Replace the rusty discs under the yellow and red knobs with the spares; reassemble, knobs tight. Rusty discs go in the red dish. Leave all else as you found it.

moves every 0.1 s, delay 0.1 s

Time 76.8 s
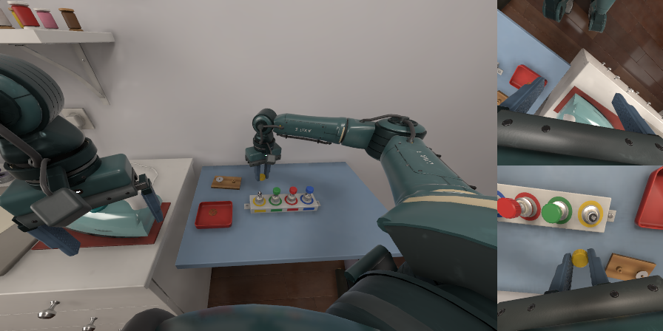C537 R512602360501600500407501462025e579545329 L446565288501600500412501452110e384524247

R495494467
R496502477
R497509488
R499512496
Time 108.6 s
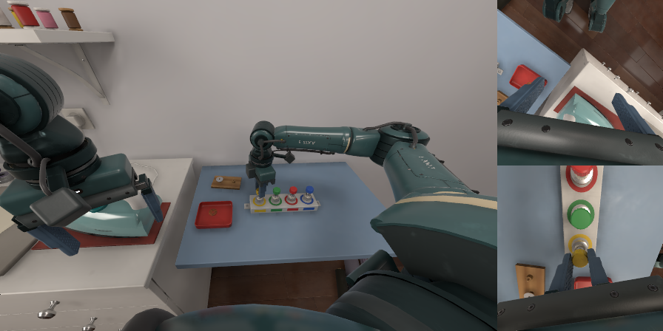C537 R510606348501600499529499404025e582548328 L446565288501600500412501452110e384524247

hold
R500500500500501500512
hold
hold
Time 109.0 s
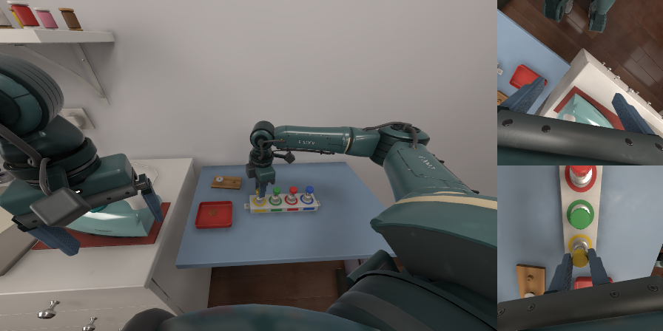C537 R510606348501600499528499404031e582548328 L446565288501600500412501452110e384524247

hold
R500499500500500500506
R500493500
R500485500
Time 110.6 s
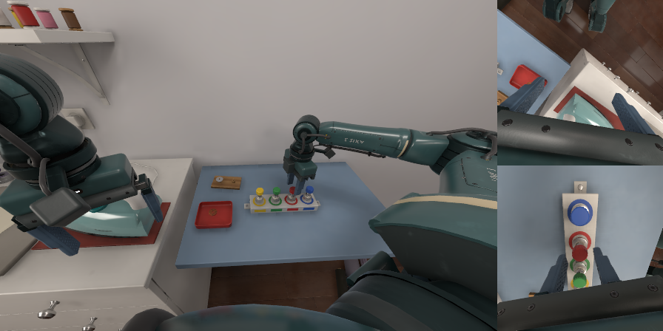C537 R539604349500600499528499404043e603545312 L445565288501600500412501452110e384524247

R500507500
hold
hold
R500500500500500500490
R500500501500500500475
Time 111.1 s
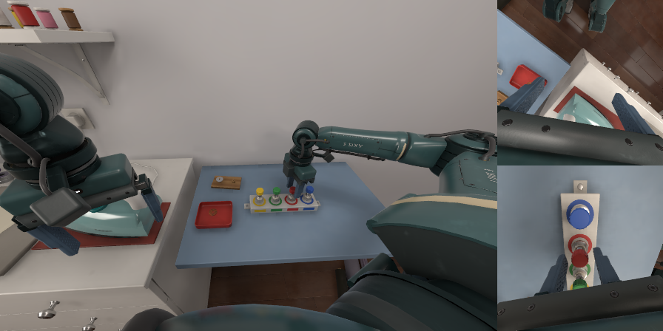C537 R539606349501600499528499404043e603545312 L446565288501600500412501452110e384524247

hold
hold
hold
R500500500500496500500
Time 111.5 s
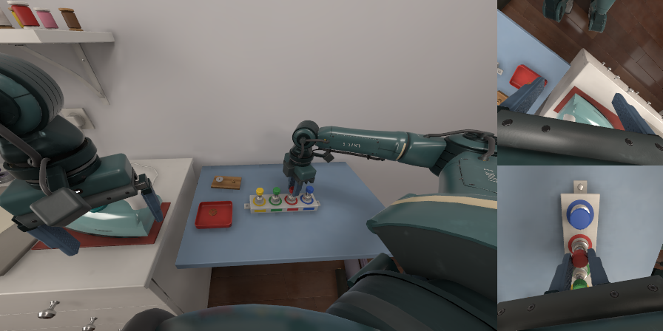C537 R539607349501600499528499404025e603545312 L446565288501600500412501452110e384524247

R500500500500478500491
R500500500500457500500e500496501
R500500500500445500500
R500500500500443500500
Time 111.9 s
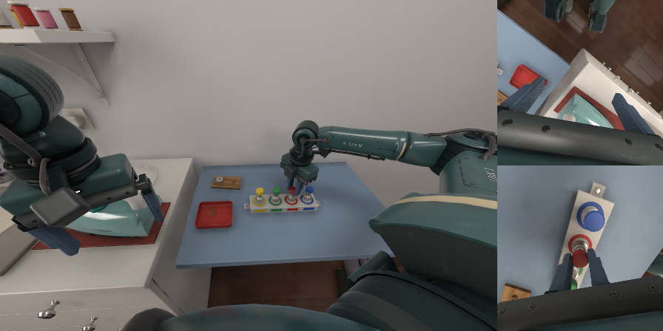C537 R539607349501600499564499423025e603545312 L446565288501600500412501452110e384524247

R500500500500443500500
R500500500500444500500
R500500500500444500500
R500500500500443500500
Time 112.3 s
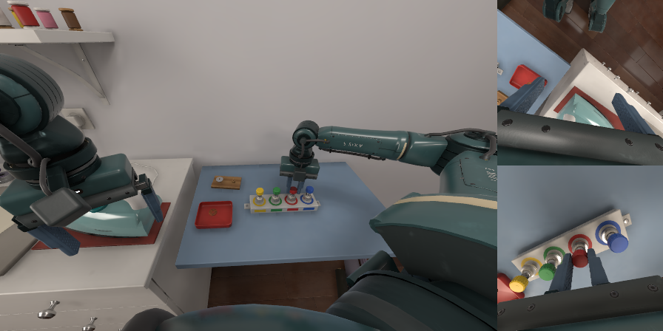C537 R539606349501600500600499493025e603545312 L446565288501600500412501452110e384524247

R500500500500443500500
R500500500500443500500
R500500500500443500500e500497501
R500500500500443500500
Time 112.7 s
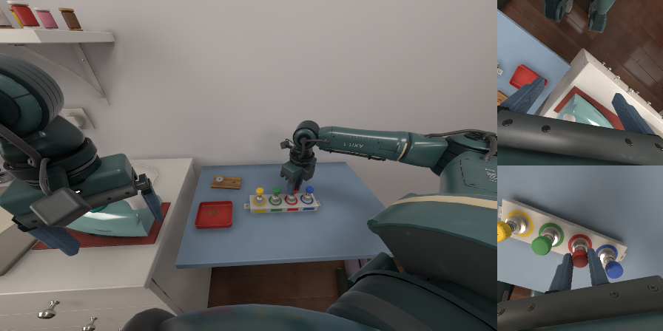C537 R539606349500600500573500568025e604545312 L446565288501600500412501452110e384524247

R500500500500444499500
R500500500500444499500
R500500500500443499500
R500500500500443499500
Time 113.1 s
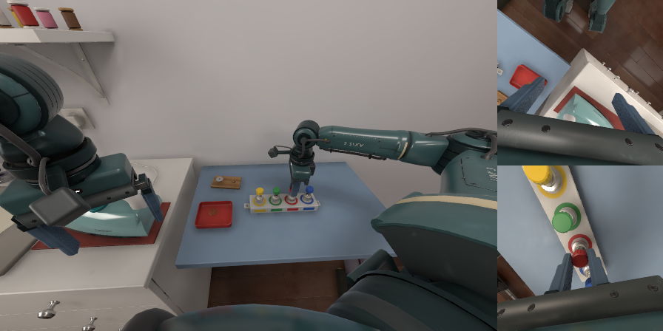C537 R539606349500600499501501600025e604544312 L446565288501600500412501452110e384524247

R500500500500443499500
R500500500500443499500
R500500500500443499500
R500500500500443500500e500497501
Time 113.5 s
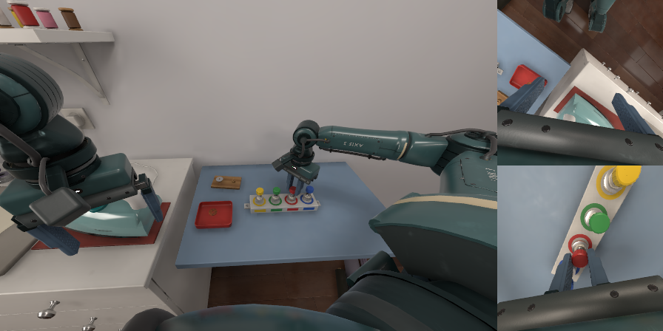C537 R539606349500600499427501569025e604545312 L446565288501600500412501452110e384524247

R500500500500443500500
R500500500500444499500
R500500500500444500500
R500500500500443500500
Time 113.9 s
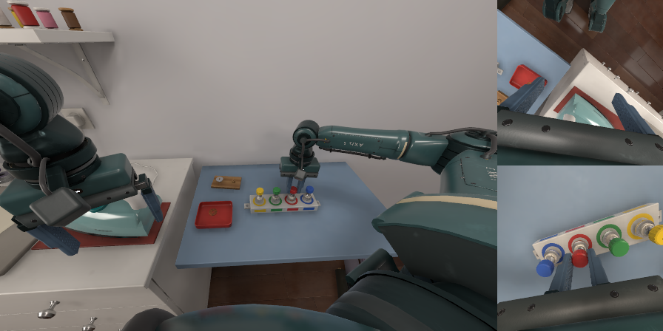C537 R539606349500600499400500495025e603544312 L446565288501600500412501452110e384524247

R500500500500443500500
R500500500500447500500
R500500500500466500500
R500500500500486500500
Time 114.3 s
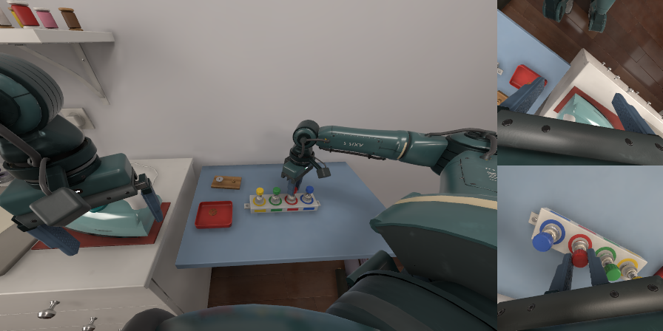C537 R539606349500600499432500427025e604545312 L446565288501600500412501452110e384524247

hold
hold
R500500500500501500510
R500500500500501500508
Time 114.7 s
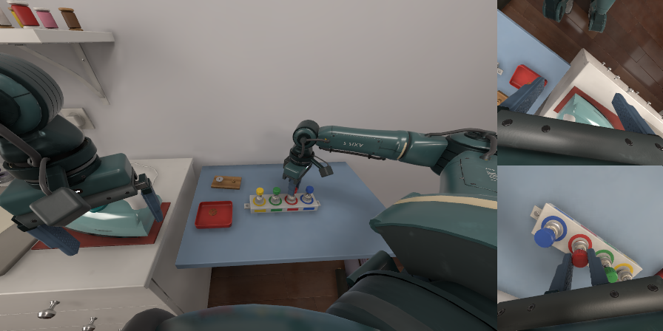C537 R539606349500600499436499423025e603545312 L446565288501600500412501452110e384524247

hold
hold
R500500500500503500500
R500500500500521500500
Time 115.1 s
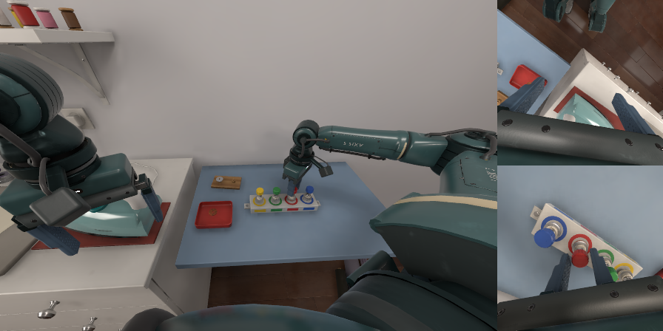C537 R539606349500600499435500424033e603545312 L446565288501600500412501452110e384524247

R500500500500541500500e500497501
R500500500500552500500
R499499501500554500500
R500500500500555500500
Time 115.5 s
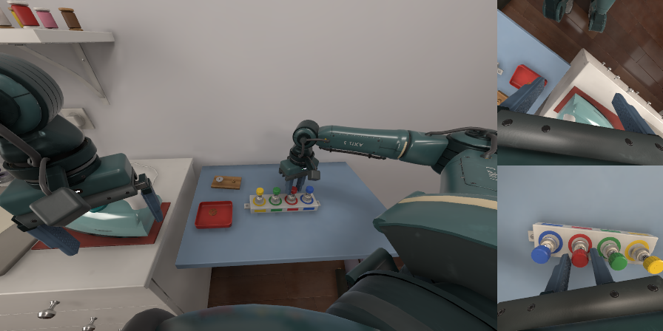C537 R539606349500600499404500472033e603544312 L446565288501600500412501452110e384524247

R500500500500555500500
R500500500500554500500
R500500500500554500500
R500500500500555500500
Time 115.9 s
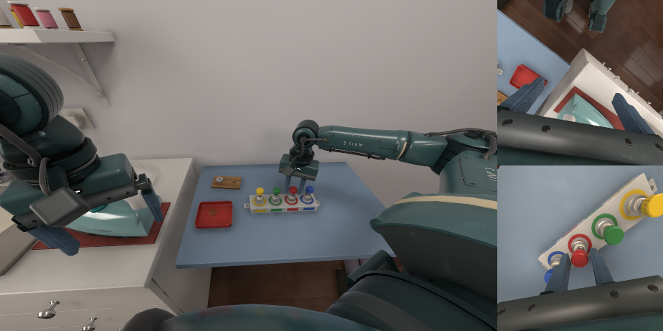C537 R539606349500600499412501548033e603545312 L446565288501600500412501452110e384524247

R500500500500555500500e500497501
R500500500500554500500
R500500500501554500500
R500500500500554500500
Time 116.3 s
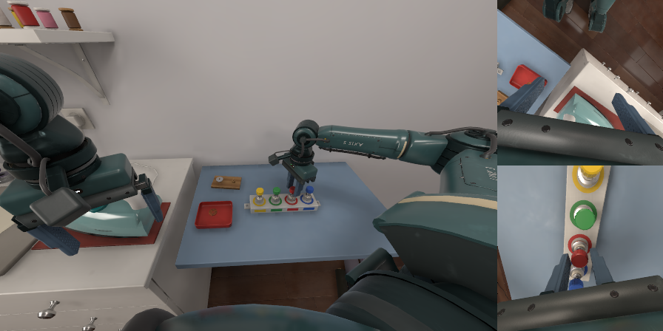C537 R539606349500600499471501596033e603544313 L446565288501600500412501452110e384524247

R500500500500554500500
R500500500500554500500
R500500500500555500500
R500500500500555500500
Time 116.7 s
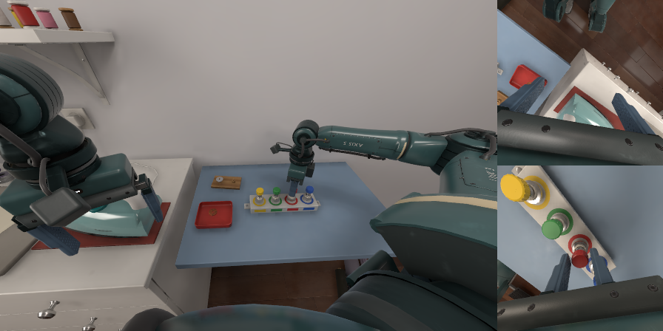C537 R539606349500600499547500588033e603545312 L446565288501600500412501452110e384524247

R500500500500554500500
R500500500501554500500e501497500
R500500500500554500500
R500500500500554500500
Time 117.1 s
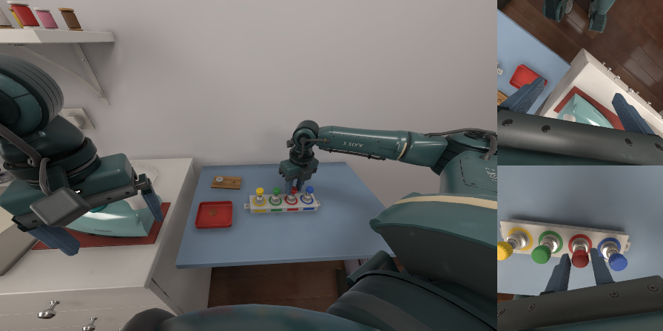C537 R539606349500600500596500529033e603545312 L446565288501600500412501452110e384524247

R500500500500555500500
R500500500500555500500
R500500500500554500500
R500500500500554500500
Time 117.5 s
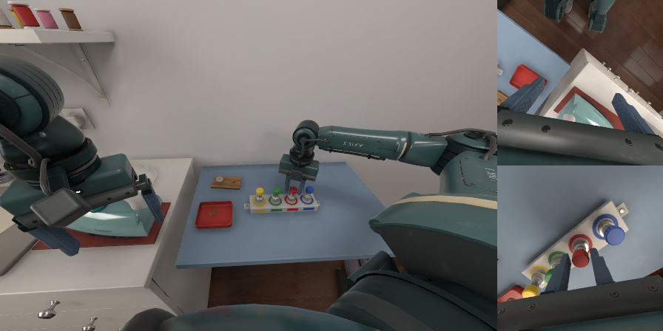C537 R539606349500600499588499453033e603545312 L446565288501600500412501452110e384524247

R500500500500551500500
R500500500500533500500
hold
hold
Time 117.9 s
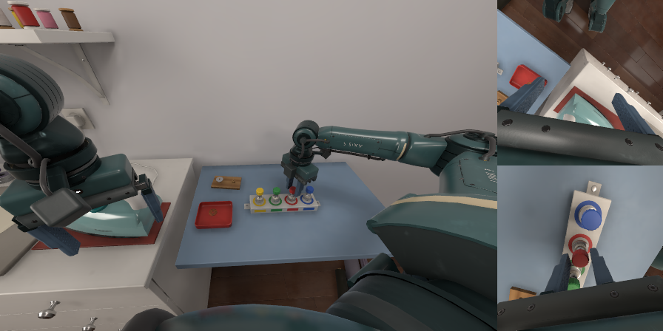C537 R539606349500600500548499412033e603545312 L446565288501600500412501452110e384524247

R500500500500500500485
hold
hold
hold
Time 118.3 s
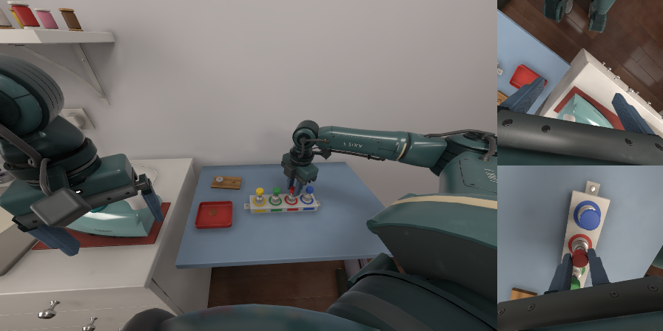C537 R539606349500600499547499412025e603545312 L446565288501600500412501452110e384524247

R500500500500496500500
R500500500500478500500
R500500500500458500490e500497501
R500500500500448500500
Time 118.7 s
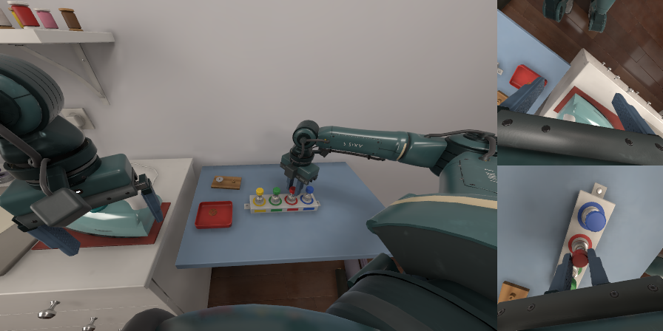C537 R539606349500600499565499424025e603545312 L446565288501600500412501452110e384524247

R500500500500446500500
R500500500500446500500
R500500501500446500500
R500500501500446500500
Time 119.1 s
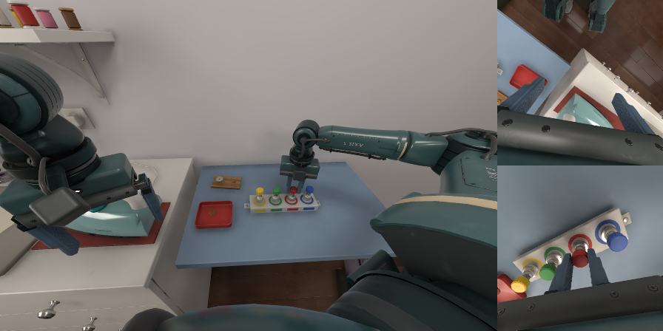C537 R539606349500600499600500491025e604545312 L446565288501600500412501452110e384524247

R500500501500445500500
R500500500500445500500
R500500500500446500500e500496501
R500500500500446499500
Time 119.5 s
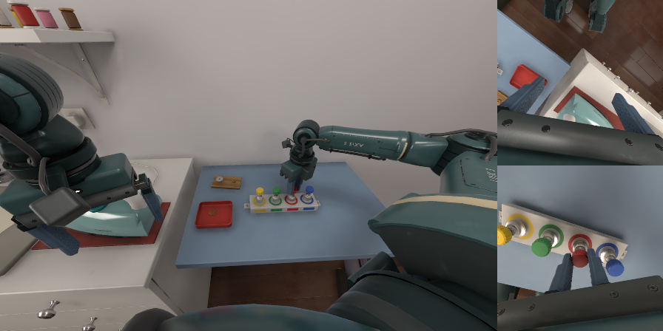C537 R539606349500600499577500564025e604545312 L446565288501600500412501452110e384524247

R500500500500446500500
R500500500500445500500
R500500500500445500500
R499500500500445500500
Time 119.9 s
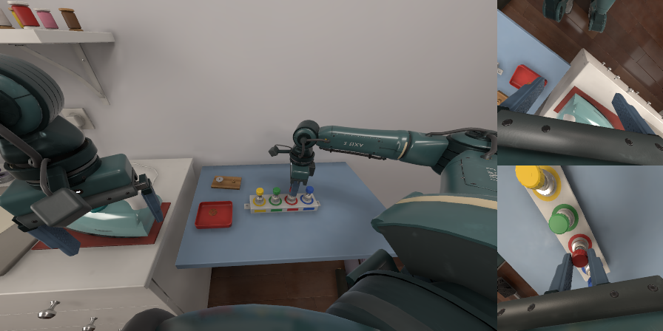C537 R539606349500600499510501600025e604544312 L446565288501600500412501452110e384524247

R499500500500446500500
R500500500500446500500
R500500500500446500500
R500500500500446500500
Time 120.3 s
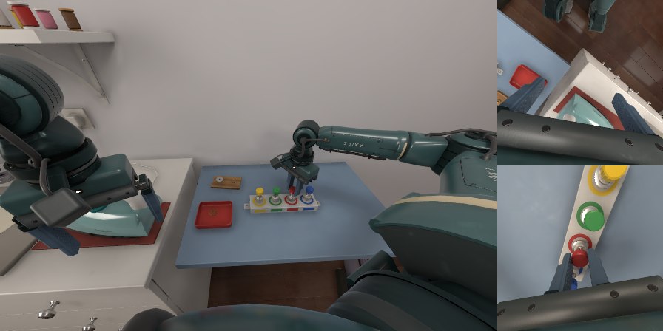C537 R539606349500600499437501578025e603545312 L445565288501600500412501452110e384524247

R500500500500445500500
R500500500500445500500e500497501
R500500500500446500500
R500500500500446500500
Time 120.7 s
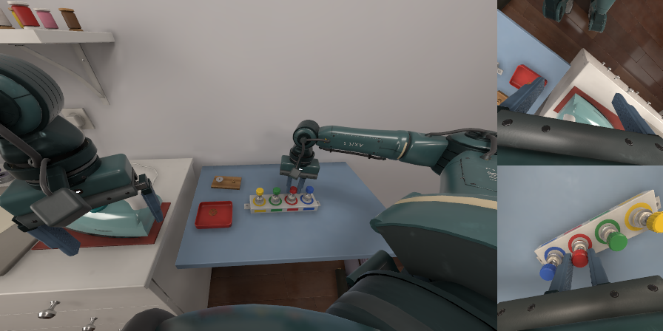C537 R539606349500600499401500510025e604545312 L446565288501600500412501452110e384524247

R500500500500445500500
R500500500500445500500
R500500500500449500500
R500500500500468500500
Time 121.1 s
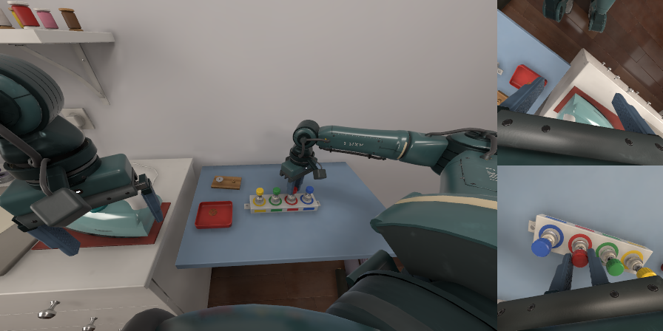C537 R539606349500600499422500437025e604544312 L446565288501600500412501452110e384524247

R500500500500487500500
hold
hold
R500500500500501500510
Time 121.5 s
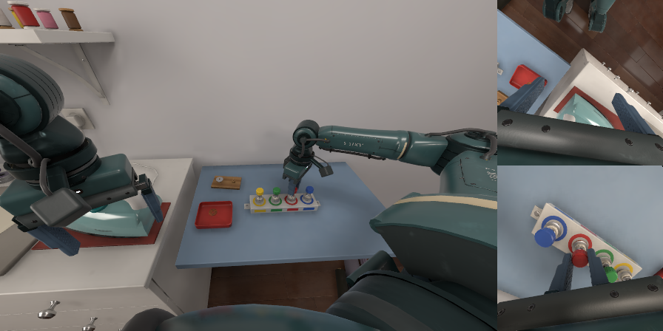C537 R539606349500600499436499423025e604545312 L446565288501600500412501452110e384524247

R500500500500501500508
hold
hold
R500500500500503500500
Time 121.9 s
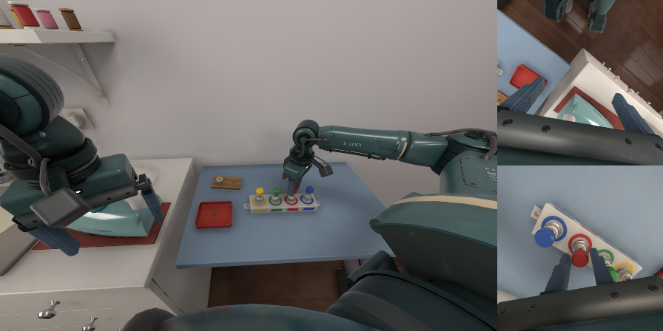C537 R539606349500600499436499424033e603545312 L446565288501600500412501452110e384524247

R500500500500521500500
R500500500500541500500
R500500500500552500500e500497501
R500500500500554500500
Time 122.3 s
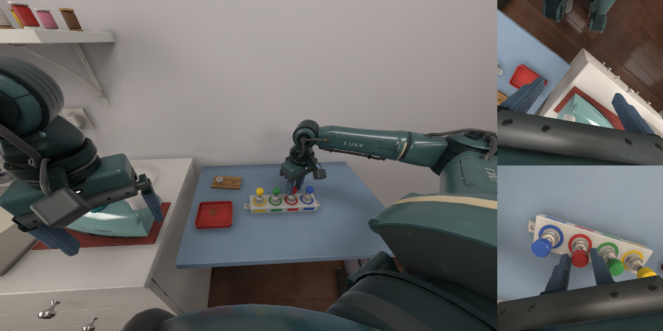C537 R539606349500600499411500454033e604545312 L446565288501600500412501452110e384524247

R500500500500554500500
R500500500500555500500
R500500500500555500500
R500500500500554500500
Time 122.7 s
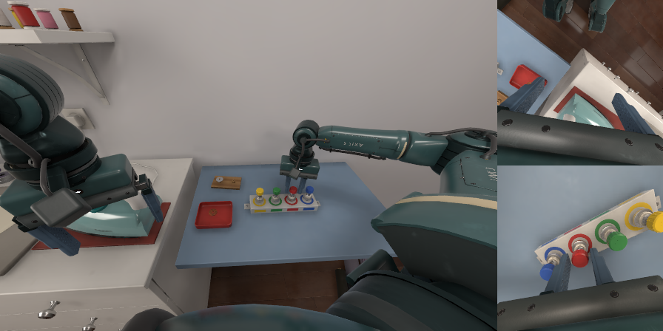C537 R541604349500600499405501531033e605542312 L447563289501600500412501453110e385522248

R500500500500554500500
R500500500500554500500
R500500500500554500500
R500500500501555500500e500497501
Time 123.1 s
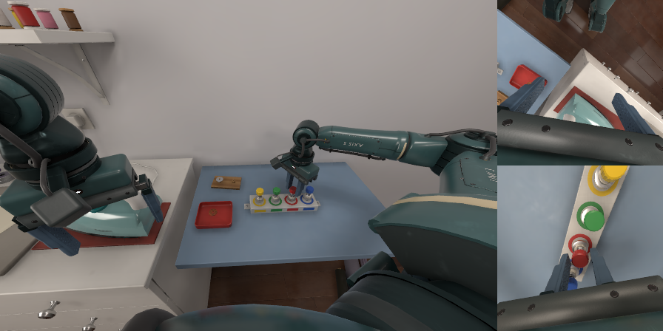C537 R541604349500600499454501589033e605543312 L447563289501600500412501453110e385522248

R500500500500555500500
R500499501500554500500
R500500500500554500500
R500501500500554500500
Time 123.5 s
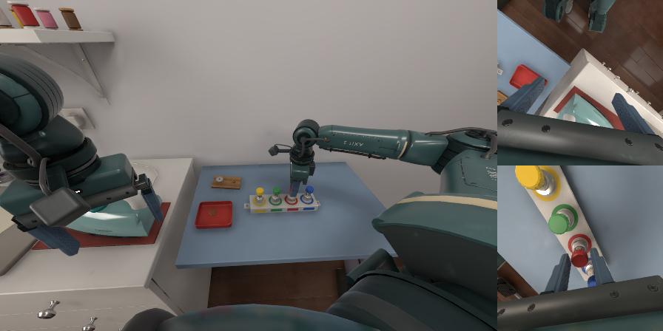C537 R539606349500600499529501596033e603544312 L446565288501600500412501452110e384524247

R500500500500555500500
R500500500500555500500
R500500500500554500500
R500500500500554500500
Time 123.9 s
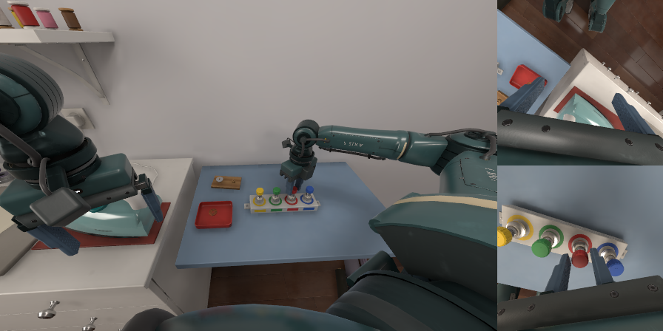C537 R539606349500600499588500547033e603545312 L446565288501600500412501452110e384524247

R500500500501554500500e500497501
R500500500500554499500
R500499500500554500500
R500500500500555500500
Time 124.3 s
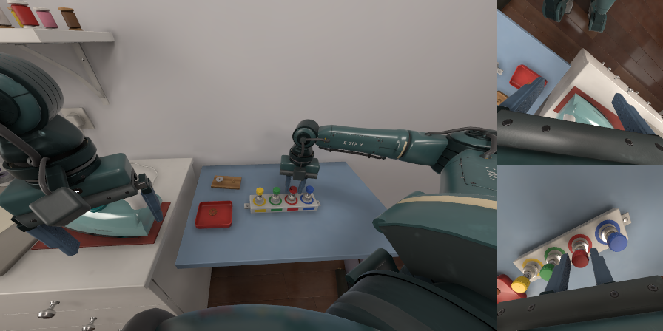C537 R539606349501600499596499472033e603544313 L446565288501600500412501452110e384524247

R500501500500555500500
R500500500500551500500
R500500500500532500500
R500500500500513500500
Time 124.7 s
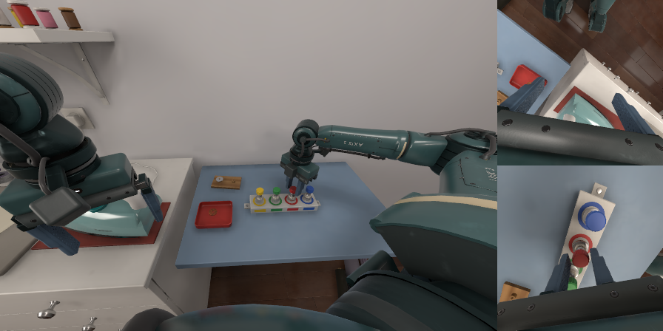C537 R539606349500600499552499414033e603545312 L446564288501600500412501452110e384524247

hold
R500500500500500500485
hold
hold
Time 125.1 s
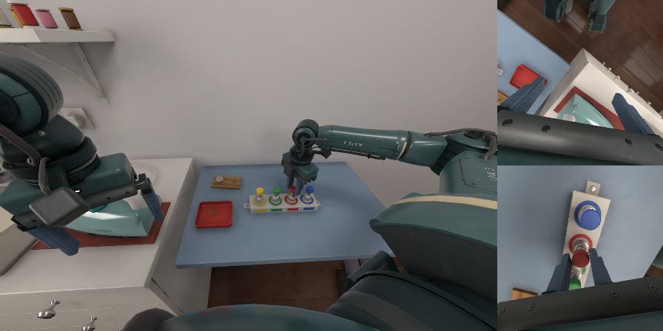C537 R539606349501600499547499412026e603545312 L446564288501600500412501452110e384524247

hold
R500500500500496500500
R500500500500478500500
R500500500500458500490
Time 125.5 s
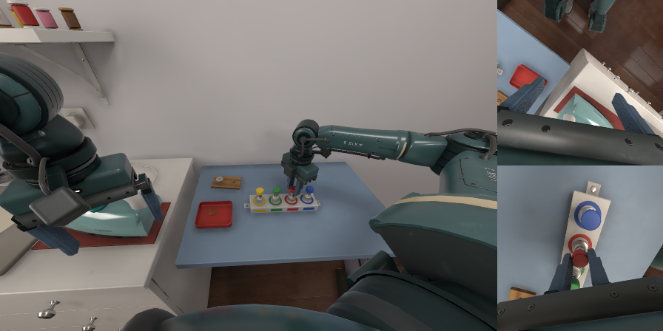C537 R539606349501600499552499415025e603545312 L446565288501600500412501452110e384524247

R500500500500448500500
R500500500500446500500e501497500
R500500500500446500500
R500500500500446500500
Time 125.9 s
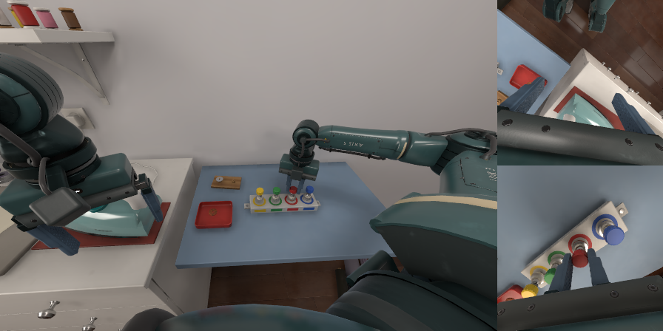C537 R539606349501600499596499472025e603545312 L446565288501600500412501452110e384524247

R500500500500445500500
R500500500500445500500
R500500500500446500500
R500500500500446500500
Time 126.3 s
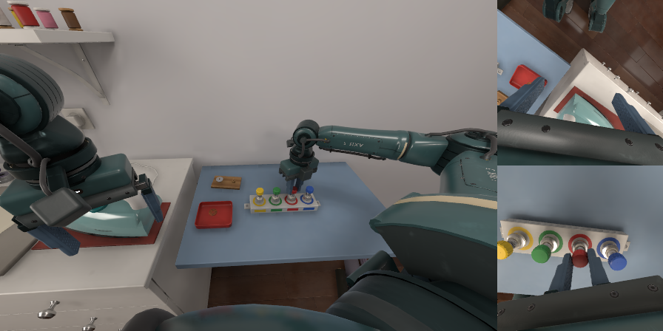C537 R539606349500600500588500548025e604545312 L446565288501600500412501452110e384524247

R500500500500446500500
R500500500500445500500
R500500500500445500500e500497501
R500500500500446499500
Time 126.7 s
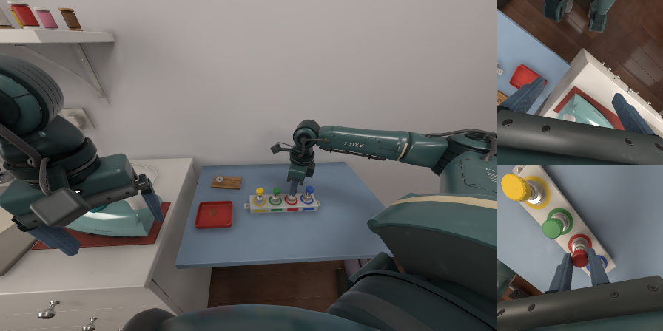C537 R539606349500600500529500596025e604545312 L446565288501600500412501452110e384524247

R500500500500446499500
R500500500500446499500
R500500500500445500500
R500500500500445499500
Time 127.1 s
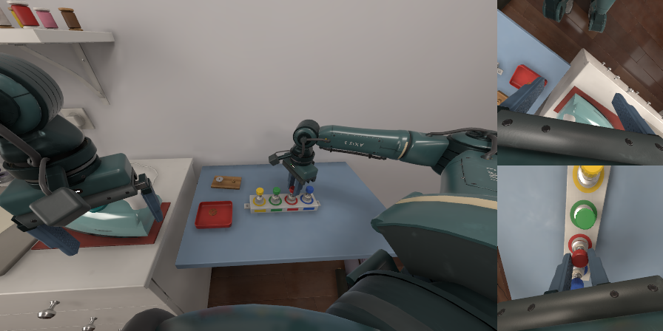C537 R539606349500600500453500588025e604544312 L446565288501600500412501452110e384524247

R500500500500446499500
R500500500500446499500
R500500500500446499500e499497502
R500500500500445499500
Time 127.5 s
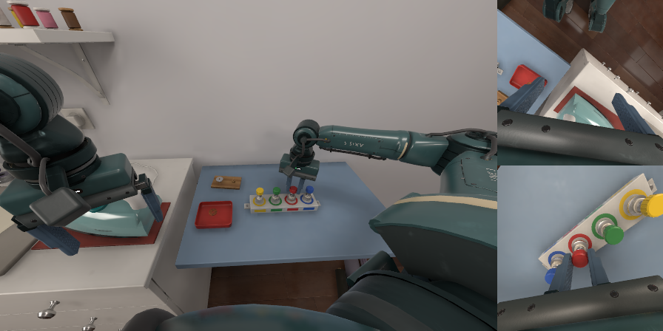C537 R539606349500600500405500530025e604545312 L446565288501600500412501452110e384524247

R500500500500445499500
R500500500500445499500
R500500500500446499500
R500500500500449499500
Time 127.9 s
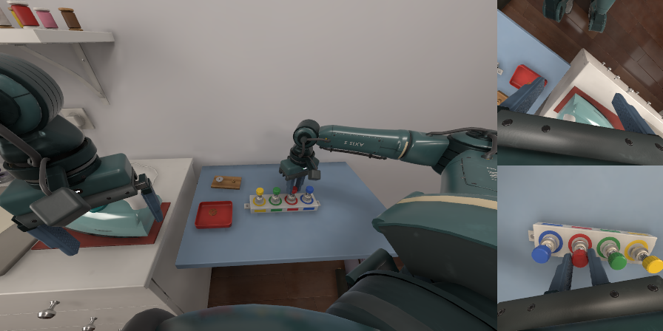C537 R539606349500600499412500453025e604544312 L446565288501600500412501452110e384524247

R500500500500467499500
hold
R500500500500498499500
hold
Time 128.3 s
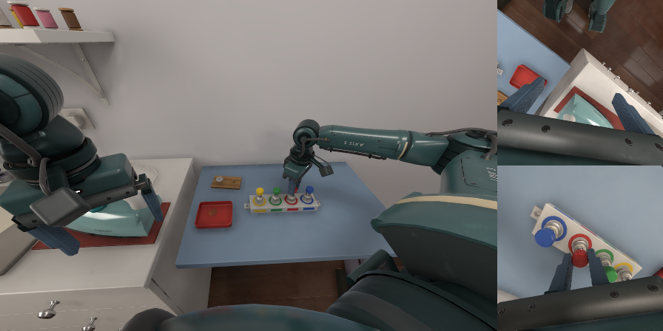C537 R539606349500600499436499423025e604544312 L446565288501600500412501452110e384524247

hold
R500500500500500499510
R500500500500500499507
hold
hold
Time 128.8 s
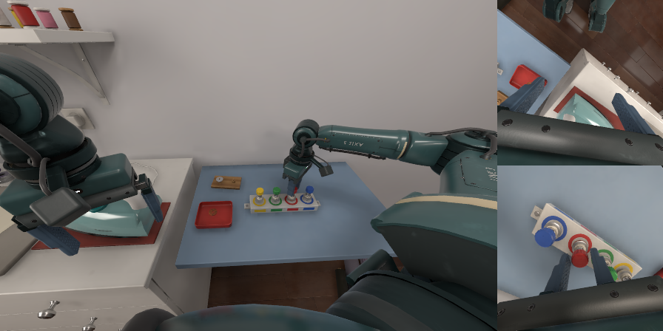C537 R539606349501600499436500423032e603544312 L446565288501600500412501452110e384524247

R500500501500504500500
R500500501500522500500
R500500500500541500500
R500500499500552500500
